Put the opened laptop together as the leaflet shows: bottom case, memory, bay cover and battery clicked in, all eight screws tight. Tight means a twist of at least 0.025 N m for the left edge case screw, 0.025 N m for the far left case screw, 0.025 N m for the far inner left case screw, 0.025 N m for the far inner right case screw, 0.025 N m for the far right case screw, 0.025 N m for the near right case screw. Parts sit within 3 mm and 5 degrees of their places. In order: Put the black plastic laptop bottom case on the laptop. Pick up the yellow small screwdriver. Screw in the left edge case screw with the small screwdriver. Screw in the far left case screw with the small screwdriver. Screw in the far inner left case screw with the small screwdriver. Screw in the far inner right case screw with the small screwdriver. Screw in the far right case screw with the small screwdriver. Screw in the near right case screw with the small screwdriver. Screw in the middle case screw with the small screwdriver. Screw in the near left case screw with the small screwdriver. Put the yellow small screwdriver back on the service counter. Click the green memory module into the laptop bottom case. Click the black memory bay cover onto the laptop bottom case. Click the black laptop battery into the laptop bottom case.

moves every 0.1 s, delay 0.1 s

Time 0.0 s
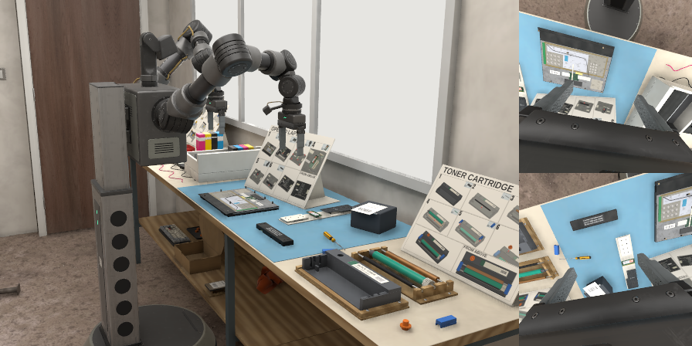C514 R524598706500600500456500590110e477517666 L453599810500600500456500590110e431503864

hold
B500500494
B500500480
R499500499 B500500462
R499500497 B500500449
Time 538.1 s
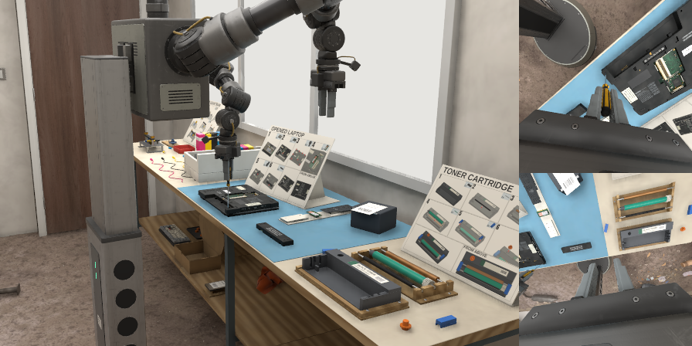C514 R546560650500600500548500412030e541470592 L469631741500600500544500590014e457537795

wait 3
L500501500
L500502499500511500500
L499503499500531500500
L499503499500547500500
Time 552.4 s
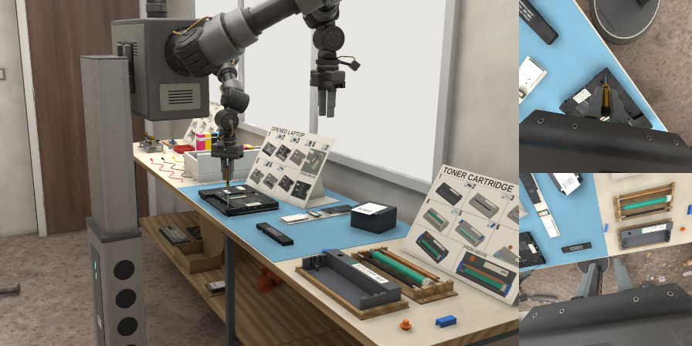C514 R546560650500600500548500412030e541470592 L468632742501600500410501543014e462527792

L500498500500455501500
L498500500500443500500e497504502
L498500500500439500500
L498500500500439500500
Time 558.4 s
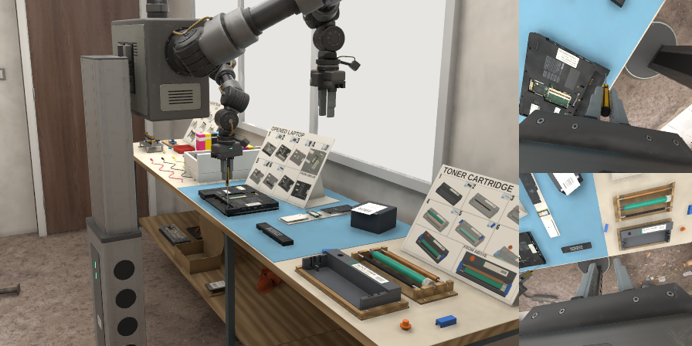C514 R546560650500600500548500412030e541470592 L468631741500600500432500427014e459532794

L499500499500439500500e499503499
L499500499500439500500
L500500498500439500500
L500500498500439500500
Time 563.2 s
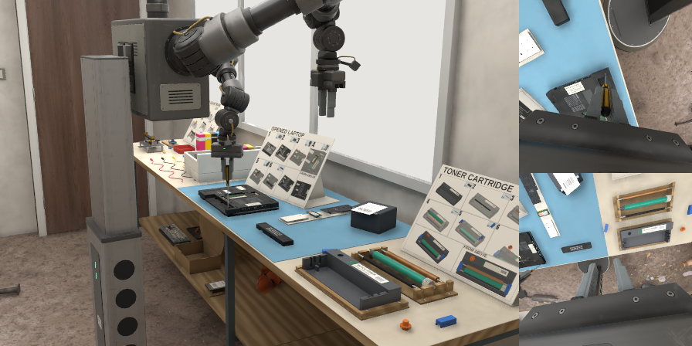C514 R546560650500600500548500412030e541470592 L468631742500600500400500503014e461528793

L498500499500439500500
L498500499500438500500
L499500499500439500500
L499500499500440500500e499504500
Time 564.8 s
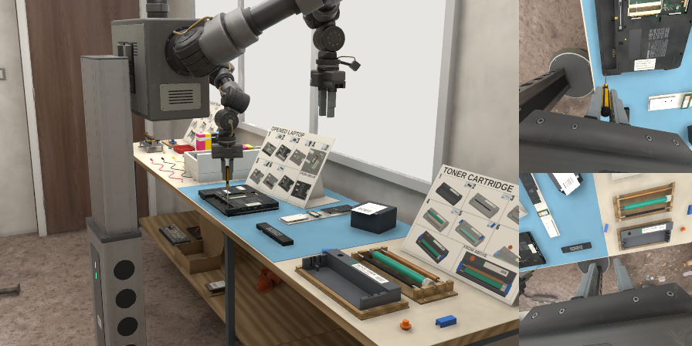C514 R546560650500600500548500412030e541470592 L468631740500600500597500525014e458537794

L501501502499439500500
L501501502499443500500
L500502500500462500500
L499503500500488500500
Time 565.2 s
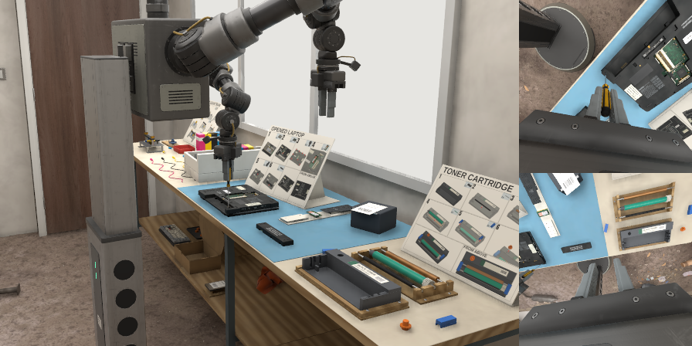C514 R546560650500600500548500412030e541470592 L469632741500600500549500587014e456539795

L500502499500521500500
L499502499500546500500e503496499
L499502499500559500500
L498502499500562500500
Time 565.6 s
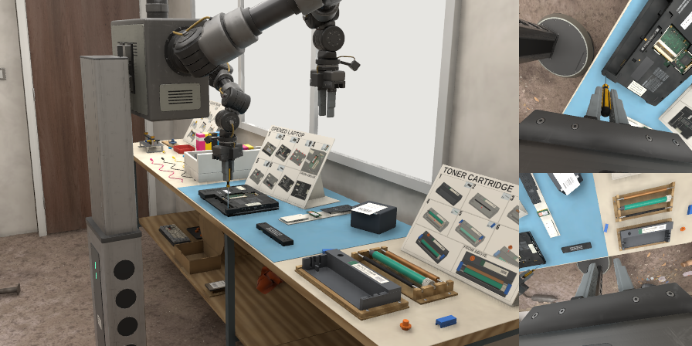C514 R546560650500600500548500412030e541470592 L469632740500600500576500565014e457539795

L498502499500562500500
L498502500500563500500e504494498
L498502500500563500500
L498503500500563500500
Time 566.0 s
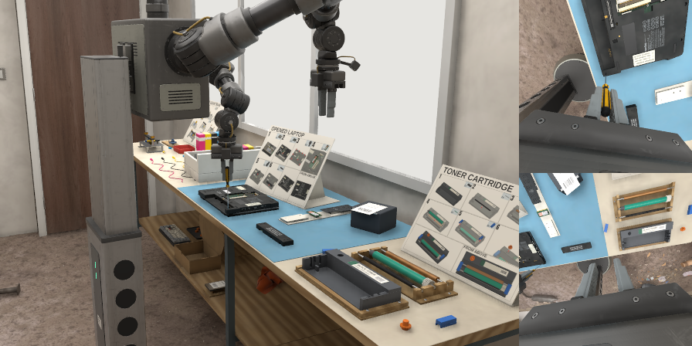C514 R546560650500600500548500412030e541470592 L468632740500600500599500486014e458537794

L498503501500563500500
L499502501500563501500
L498502501500563500500e503495498
L498502501500562500500
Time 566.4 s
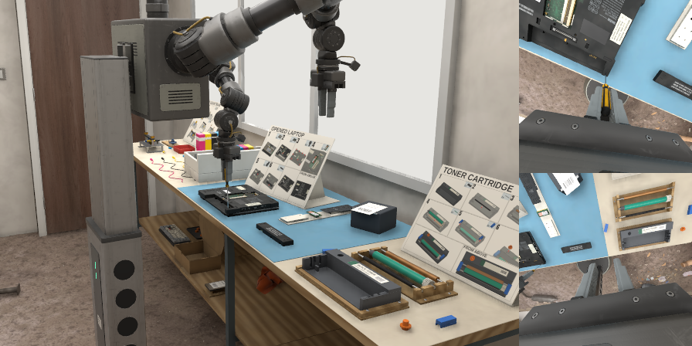C514 R546560650500600500548500412030e541470592 L468632740500600500554500416014e459535794

L499502502500562500500
L500502502500563501500
L501502502500563501500e503495499
L500503502500562500500
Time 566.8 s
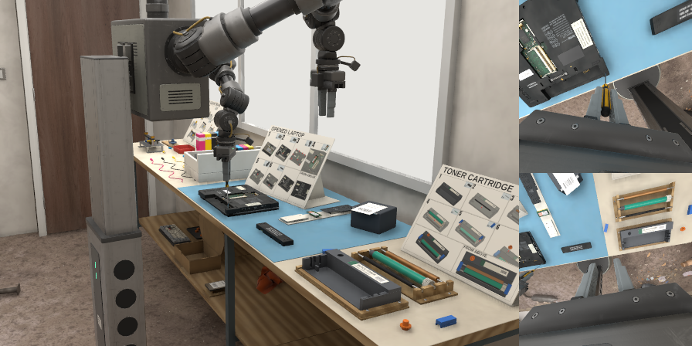C514 R546560650500600500548500412030e541470592 L468632741500600500472500404014e459533794

L500502502500563500500e504493498
L501502502500563500500
L501503502500562500500
L501503501500562500500
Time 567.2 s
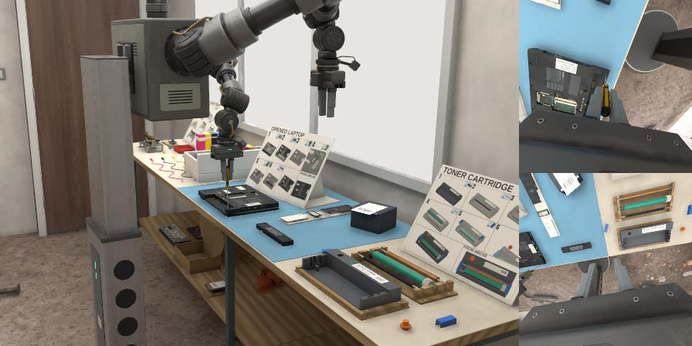C514 R546560650500600500548500412030e541470592 L468632742500600500409500459014e461530793

L501502499501563500500
L501502499501558500500e500506499
L501502500500538500500
L500502501499517500500
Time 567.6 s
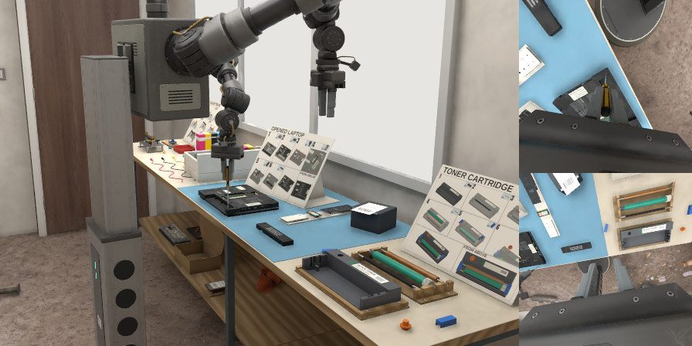C514 R546560650500600500548500412030e541470592 L469632741500600501407500537014e462529792

hold
hold
hold
hold
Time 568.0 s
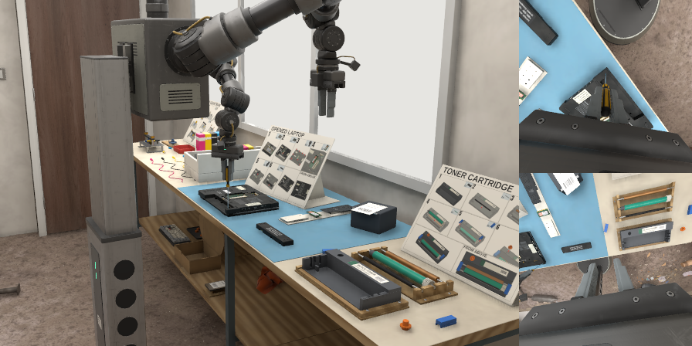C514 R546560650500600500548500412030e541470592 L469632742500600500410500544014e461530794

L500500501
L500498501500497500500
L499497500500477500500
L498498500500454500500
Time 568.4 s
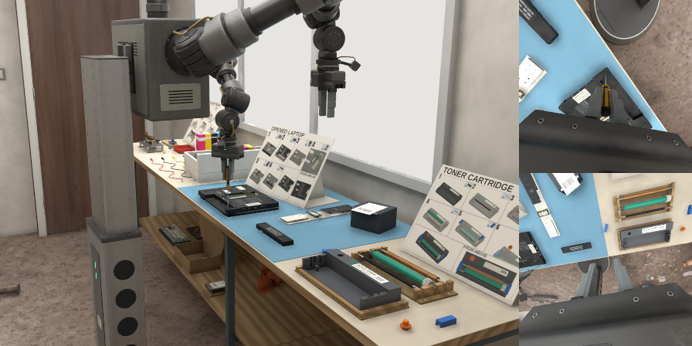C514 R546560650500600500548500412030e541470592 L469631742500600500408500539014e460530794

L498499499500442500500e498504500
L498500500500440500500
L498500499500439500500
L498500499500438500500
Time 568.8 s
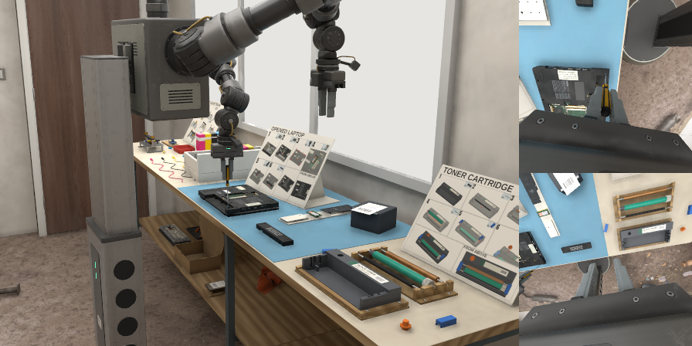C514 R546560650500600500548500412030e541470592 L468631742500600500407500462014e459531794

L499500499500438500500e499504500
L499500498500439500500
L500500498500439500500
L500500498500439500500
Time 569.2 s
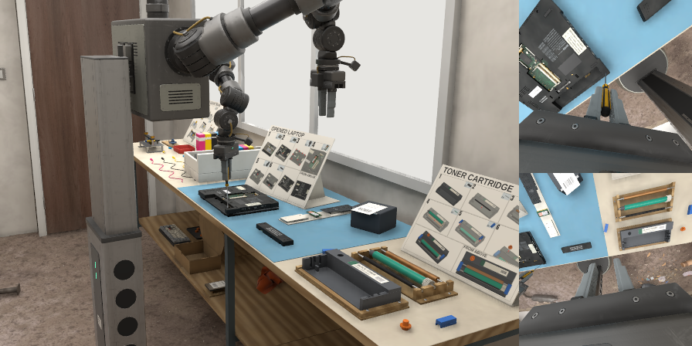C514 R546560650500600500548500412030e541470592 L467631741500600500468500405014e458534795

L500500498500439500500e499505499
L500500498500439500500
L500500499500439500500
L501500499500439500500e500503499
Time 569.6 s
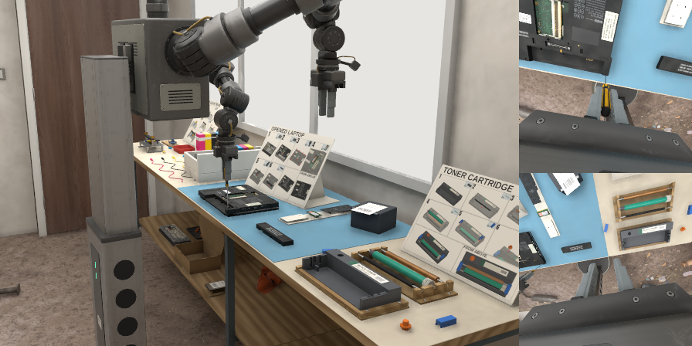C514 R546560650500600500548500412030e541470592 L468631740500600500551500414014e458536795

L502500499500439500500
L502500499500439500500
L501500499500439500500
L501500500500438500500e499503500
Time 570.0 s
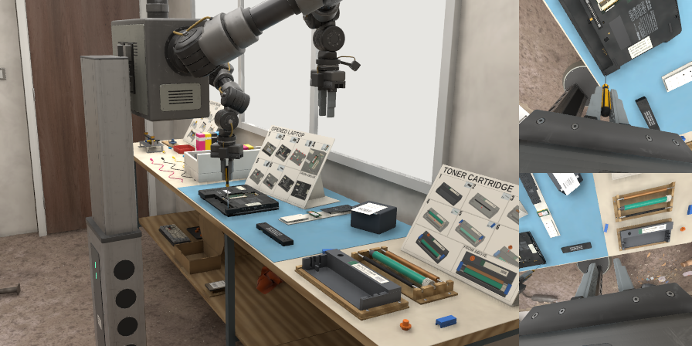C514 R546560650500600500548500412030e541470592 L468631740500600500598500482014e457538795

L501500500500438500500
L501500502499439500500e502493500
L501501502499439500500
L501501501500443500500e501497501
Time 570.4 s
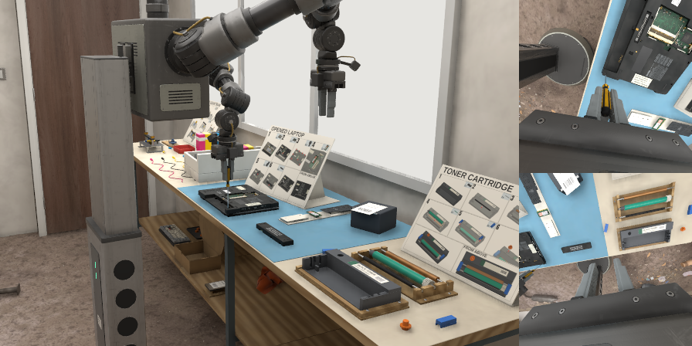C514 R546560650500600500548500412030e541470592 L469631741500600500578500563014e457538795

L501502500500463501500
L501503500500488500500
L500503499500521500500
L499502499500546500500
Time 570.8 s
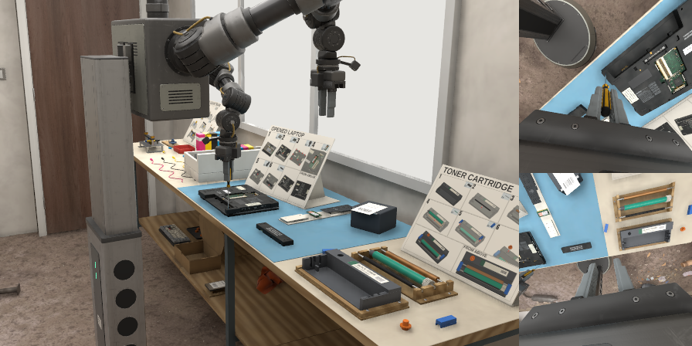C514 R546560650500600500548500412030e541470592 L469632741500600500548500588014e457538794

L499502499500559500500e503496500
L499502500499561500500
L498502499500563500500
L497503500500562499500
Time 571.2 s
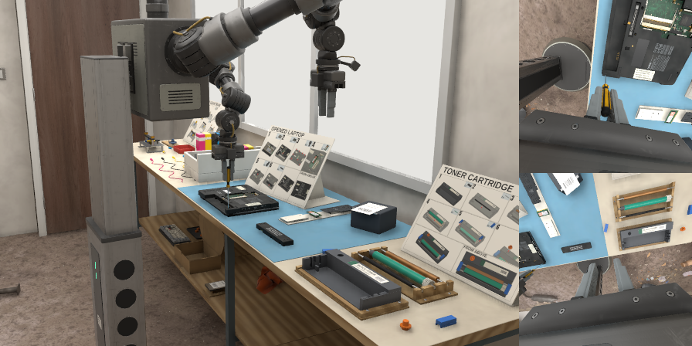C514 R546560650500600500548500412030e541470592 L469632740500600500596501528014e458536794

L497503500500563499500
L498502500500562500500
L499502501500562501500
L499502501500563501500
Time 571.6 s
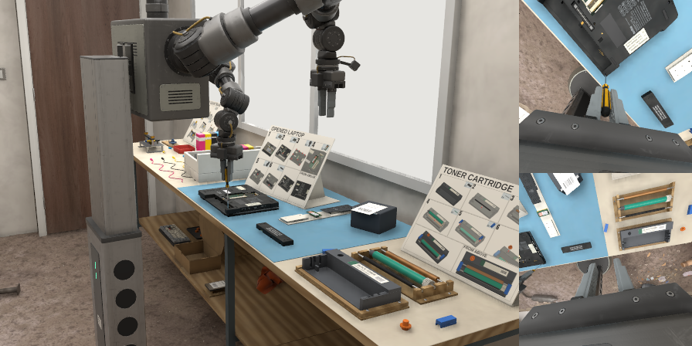C514 R546560650500600500548500412030e541470592 L468632740500600501584500446014e459535794

L498502501500562500500
L498502501500562500500e502495501
L499502502500563500500
L499503502500563500500
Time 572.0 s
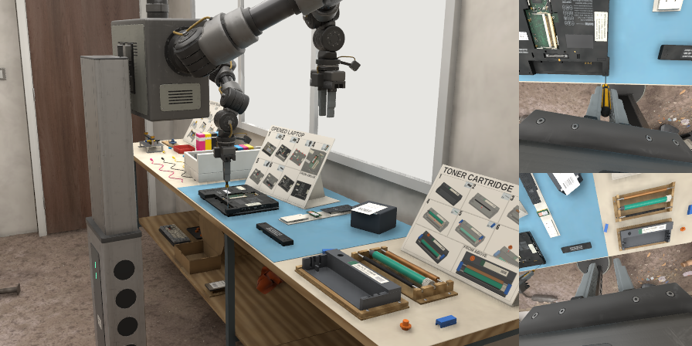C514 R546560650500600500548500412030e541470592 L468632741500600500513500401014e459534794

L499502502500561500500e501495501
L501502502500561501500
L501502502500563501500
L501502502500562500500
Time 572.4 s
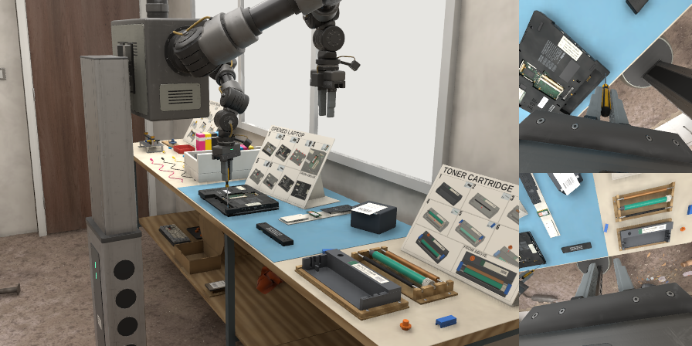C514 R546560650500600500548500412030e541470592 L468632741500600500435500424014e460531794

L501502501500563500500e504495497
L501503501500563500500
L501503501500563500500
L501502500500559500500
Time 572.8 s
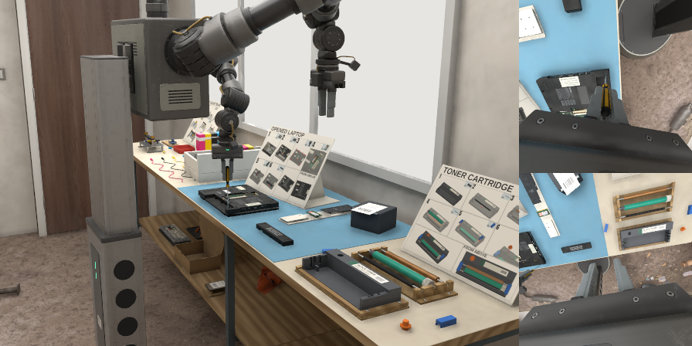C514 R546560650500600500548500412030e541470592 L468632742500600500400500500014e461529793

L501502500500539500500
L500502500500517500500
hold
hold
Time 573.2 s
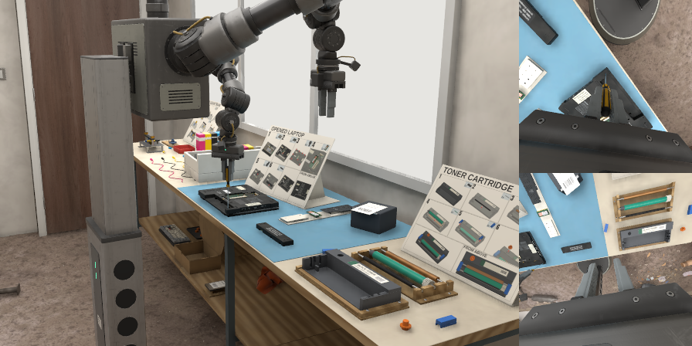C514 R546560650500600500548500412030e541470592 L469632742500600500410500543014e462528792

L500500500
L500498500500497500500
L499497500500477500500
L498498501500455500500
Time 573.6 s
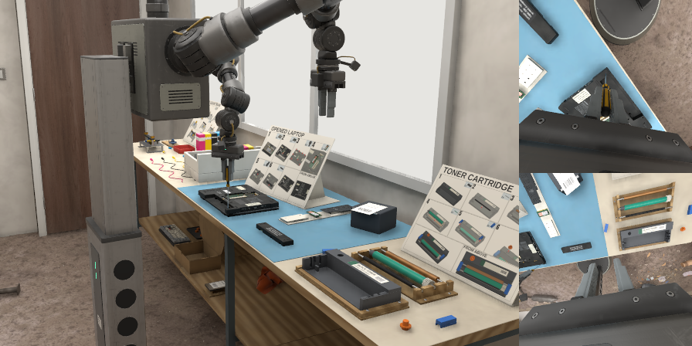C514 R546560650500600500548500412030e541470592 L469631742500600500408500539014e462528792

L498500500500443500500
L498500500500440500500
L498500500500439500500
L499500499500438500500e498505500
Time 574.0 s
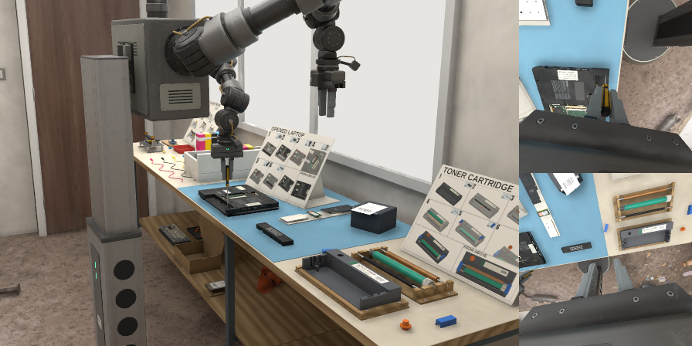C514 R546560650500600500548500412030e541470592 L468631742500600500407500462014e460530794

L499500498500439500500
L499500498500439500500
L499500498500439500500
L499500499500439500500e500503498
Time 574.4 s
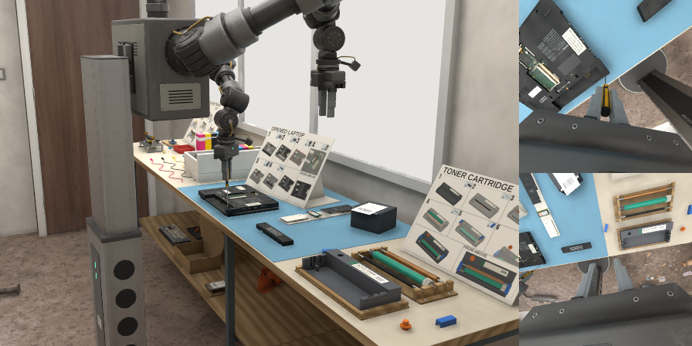C514 R546560650500600500548500412030e541470592 L468631741500600500468500405014e459533794

L500500498500439500500
L501500498500439500500
L501500498500438500500
L501500499500439500500
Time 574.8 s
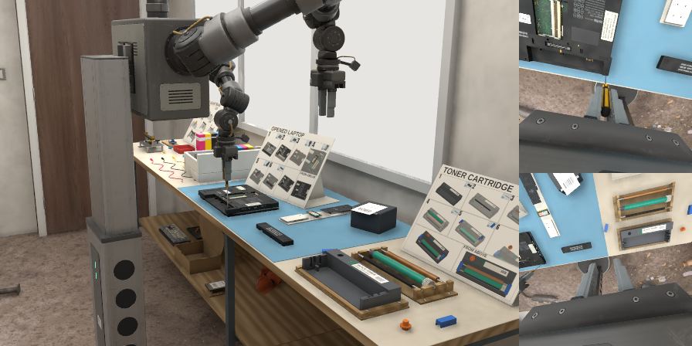C514 R546560650500600500548500412030e541470592 L468631740500600500551500414014e459534794

L501499499500439500500e499503501
L500500500500439500500
L501500500500439500500
L501500499500439500500e499503500
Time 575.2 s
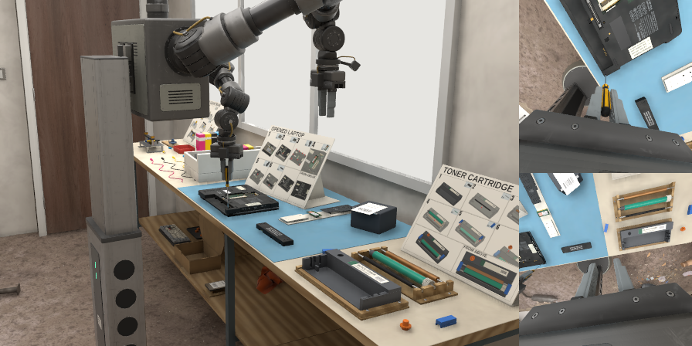C514 R546560650500600500548500412030e541470592 L468631740500600500598500482014e458536794

L502500500500439500500
L502501500500439500500
L501501502499439500500
L500501502499443500500e496503502
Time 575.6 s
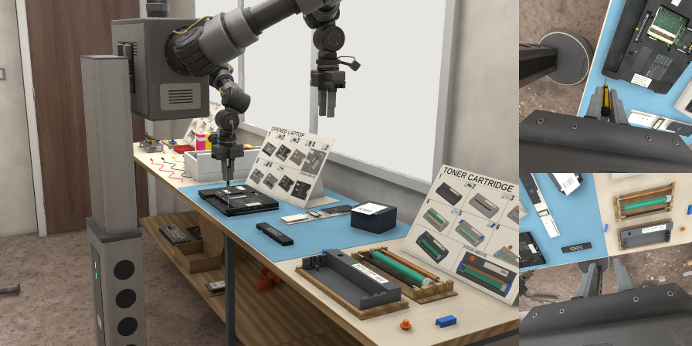C514 R546560650500600500548500412030e541470593 L469631740500600500578500563014e457538794

L500502501500463500500
L500503500500489500500
L500502500500521500500
L499502499500546500500
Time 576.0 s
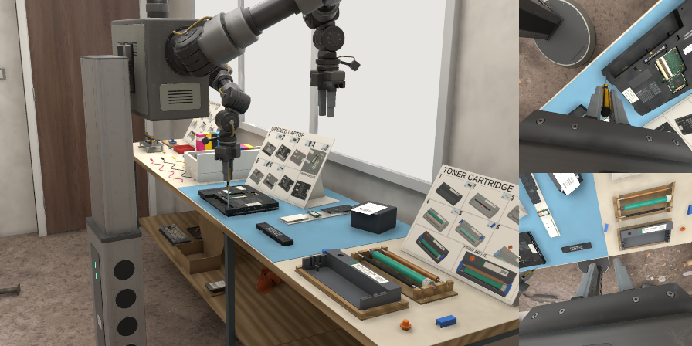C514 R546560650500600500548500412030e541470592 L469632741500600500548500588014e456539795

L499502499500558500500
L499502499500561500500e504496498
L498502499500562500500
L498502499500562500500
